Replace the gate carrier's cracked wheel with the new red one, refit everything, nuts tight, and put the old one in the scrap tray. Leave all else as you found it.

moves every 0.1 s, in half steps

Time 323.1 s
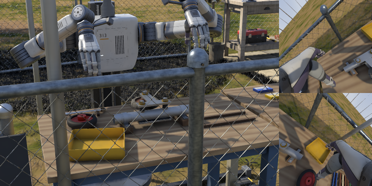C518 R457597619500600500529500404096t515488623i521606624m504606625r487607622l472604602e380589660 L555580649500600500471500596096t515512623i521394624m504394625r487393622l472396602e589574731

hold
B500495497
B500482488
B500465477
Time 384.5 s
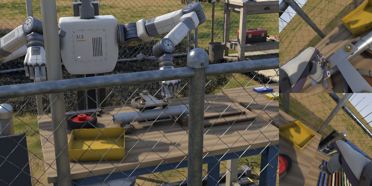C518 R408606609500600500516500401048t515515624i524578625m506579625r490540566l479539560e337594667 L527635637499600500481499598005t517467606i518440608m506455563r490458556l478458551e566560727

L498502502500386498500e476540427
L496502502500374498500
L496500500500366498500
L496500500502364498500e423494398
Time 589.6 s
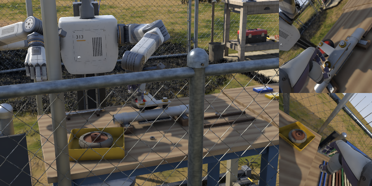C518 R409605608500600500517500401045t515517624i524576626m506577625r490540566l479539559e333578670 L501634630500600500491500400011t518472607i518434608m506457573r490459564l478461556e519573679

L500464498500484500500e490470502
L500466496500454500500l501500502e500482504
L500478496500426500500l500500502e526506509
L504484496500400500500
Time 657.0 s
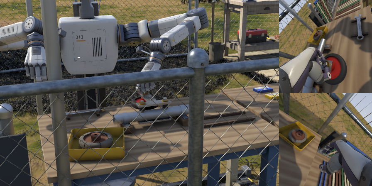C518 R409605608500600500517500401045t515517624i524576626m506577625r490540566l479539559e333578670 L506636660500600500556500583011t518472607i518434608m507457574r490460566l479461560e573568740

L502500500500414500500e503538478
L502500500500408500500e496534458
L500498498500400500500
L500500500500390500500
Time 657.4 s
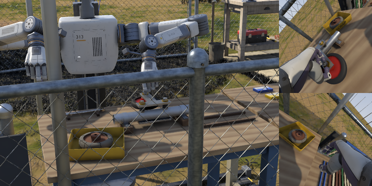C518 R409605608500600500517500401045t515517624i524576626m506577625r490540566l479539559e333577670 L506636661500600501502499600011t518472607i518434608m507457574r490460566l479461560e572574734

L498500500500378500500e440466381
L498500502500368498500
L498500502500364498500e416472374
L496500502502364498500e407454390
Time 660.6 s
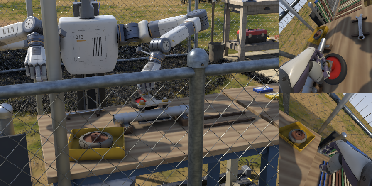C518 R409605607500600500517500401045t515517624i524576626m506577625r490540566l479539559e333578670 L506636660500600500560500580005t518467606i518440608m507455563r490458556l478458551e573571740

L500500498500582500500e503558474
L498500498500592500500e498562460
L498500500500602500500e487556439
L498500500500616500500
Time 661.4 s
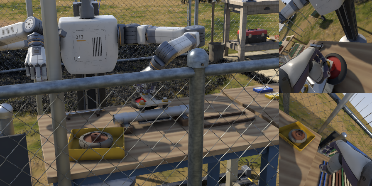C518 R409606607500600500517500401045t515517624i524576626m506577625r490540566l479539559e333578670 L505636660499600500592500461005t518467606i518440607m507455563r490458556l478458551e564584714

L498500502500636498500
L498500502500634498500e432468421
L498500504500634498500e433434437
L500498504498636498500e433412449
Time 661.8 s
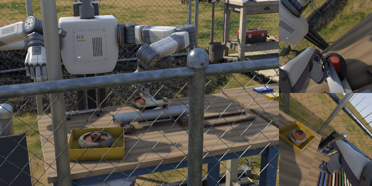C518 R409605607500600500517500401045t515517624i524576626m506577625r490540566l479539559e333577670 L505636660499600500516500401005t518467606i518440607m507455563r490458556l478458551e552578699

L502500504498634498500e444418469
L502500502500604498500
L502500502500556498500
hold
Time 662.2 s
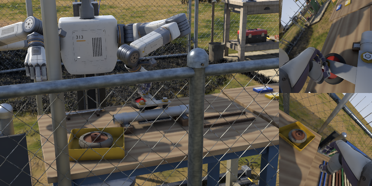C518 R409605608500600500517500401045t515517624i524576626m506577625r490540566l479539559e333578670 L505636661499600501452500412005t518467606i518440607m507455563r490458556l478458551e544568695

hold
hold
L500498500500494500500t500496499i501505498
L500498500500480500500t500499500i500502500
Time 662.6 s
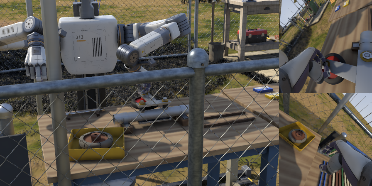C518 R409605607500600500517500401045t515517624i524576626m506577625r490540566l479539559e333578670 L505636661500600500450500413005t518467606i518440608m507455563r490458556l478458551e544568695

L500498498500440500500t500501500i500499500e510502508
L500498498500400500500t500504501i500497499
L500500498500376500500t500504499i500497499e538510530
L502500498500368500500
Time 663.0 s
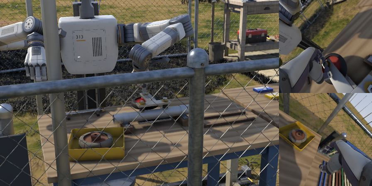C518 R409606607500600500517500401045t515517624i524576626m506577625r490540566l479539559e333578670 L505636660500600500513500401010t518471606i518437607m507455563r490458556l478458551e548570697

L502500496500366500500t500501499e559504561
L502500498500366500500i500499500m500501503r500501502l500501502
L502500498500366500500m500502507r500501504l500501503e566500587
L504500500500368500500m500502507l501503504
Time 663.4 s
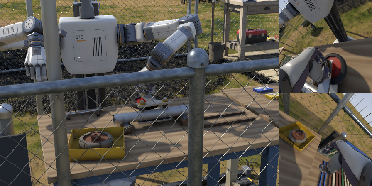C518 R409606607500600500517500401045t515517624i524576626m506577625r490540566l479539559e333578670 L505636660501600501585500448011t518472606i518436607m507456568r490459559l478459553e560571710

L504498500498366500500m500501507r500501506l501501505e561494607
L504500500498370500500m500500505
L502498502498380500500r500501504l500500503e539486596
L502500502498392500500
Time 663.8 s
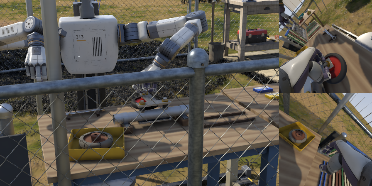C518 R409605608500600500517500401045t515517624i524576626m506577625r490540566l479539559e333578670 L506636660501600501596499527010t518472606i518436607m507457574r491460564l479461558e570570729

L500498500498402500500r500500502l500500502e513474561
L500500500498414502500
L500498502498424502500e502478532
L500500504500428500500e505498522
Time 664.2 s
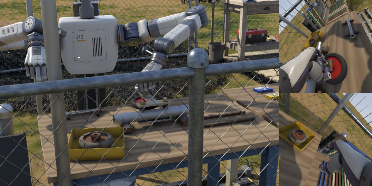C518 R409605608500600500517500401045t515517624i524576626m506577625r490540566l479539559e333578670 L506636660500600500567500575011t518472606i518436607m507457574r490460566l478461559e571565739

L500500504500426500500e507516512
L500502502500422500500e508532500
L502500500500420500500e505538486
L502500498500412500500e500538466
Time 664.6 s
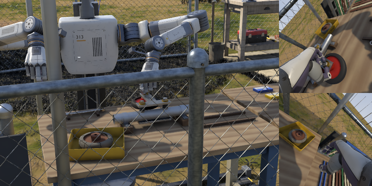C518 R409605608500600500517500401045t515517624i524576626m506577625r490540566l479539559e333578670 L506636661500600501522499598011t518472606i518436607m507457574r490460566l479460559e573570739

L500500498500400500500e485522435
L498500500500386500500
L498500500500374498500
L498500502500368498500e428468369
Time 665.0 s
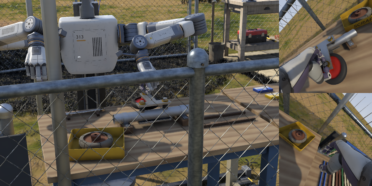C518 R409605608500600500517500401045t515517624i524576626m506577625r490540566l479539559e333577670 L506636661499600500449500586011t518472606i518436607m507457574r490460566l479460559e568571724

L498500502502366498500
L496500502502368498500e413464390
L496500502504368498500e406442410
L498498500502378498500e411430434
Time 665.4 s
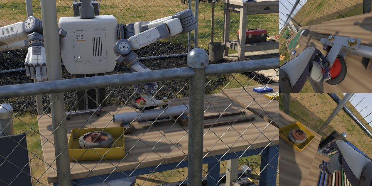C518 R409605607500600500517500401045t515517624i524576626m506577625r490540566l479539559e333577670 L506636661499600500401499516011t518472606i518436607m507457574r490460566l479460559e552565703

L498498500502420498500
L500498500502464500500
hold
hold
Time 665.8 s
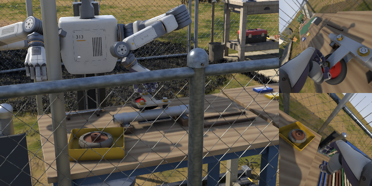C518 R409605608500600500517500401045t515517624i524576626m506577625r490540566l479539559e333577670 L506636661500600500400500490011t518472606i518436607m507457574r490460566l479460559e545559699

L500500500500500500500t500499500i500501500
L498500500500492500500t499495501i500504501
L498500500500484500500e486486495
L500500500500486500500i500505500e482478497
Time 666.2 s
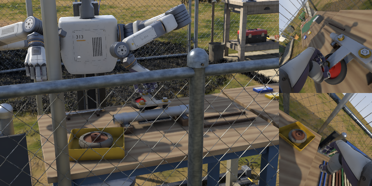C518 R409605608500600500517500401045t515517624i524576626m506577625r490540566l479539559e333578670 L505636661500600500401500484006t517468607i518438608m507457574r490460566l479460559e544559698

L500500500500496500500t500502500i500501500
L500500500500506500500t501499498i501503498e494486502
L500500500500518500500t501496497i501505497m500500497r500500497l500500498
L502500500500558500500t501494497i501507496l501500497
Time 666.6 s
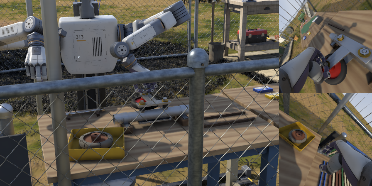C518 R409605607500600500517500401045t515517624i524576626m506577625r490540566l479539559e333577670 L506636661500600500400500491005t518468606i518440608m507457572r491460564l478460558e543555699

L502500500500602500500m500500497
L504500500500628500500t500494498i501507497m500500497r500500497l501499498
L504500498498634500500m500500497l500500498
L502500498500634500500m500500497r500500497l500500498
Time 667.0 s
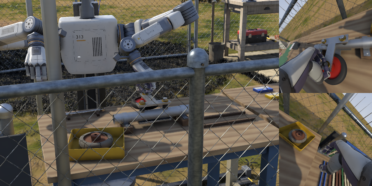C518 R409605608500600500517500401045t515517624i524576626m506577625r490540566l479539559e333578670 L506636661500600500425500566004t518468606i518440607m507457568r491460561l479460555e554556710

L502500498500634500500m500500497r499500497l500500498e588536622
L502500498500626500500
L500500498498618502500i501507497m500500497r500499497l500499498
L500500498498604502500e540534586
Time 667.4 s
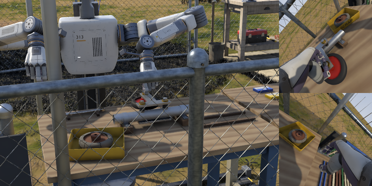C518 R409605608500600500517500401045t515517624i524576626m506577625r490540566l479539559e333578670 L506636660500600501498499600004t518467606i518440608m507456565r490460558l478459553e569564731

L500500500500592502500
L500500498500584500500m500499498r499499499l500499498
L500500498500580500500e515532523
L500500498500578502500e512546507
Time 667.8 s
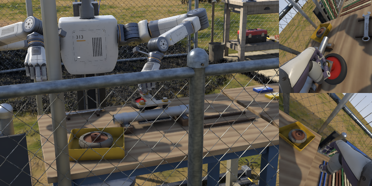C518 R409605607500600500517500401045t515517624i524576626m506577625r490540566l479539559e333578670 L506636660501600500551499586004t518467606i518440608m507456563r490459556l478458551e572568740

L500500498500578502500r500498499e512556497
L500500498500580500500e505556482
L500500498500588500500e498554466
L498500500500600500500e489554444
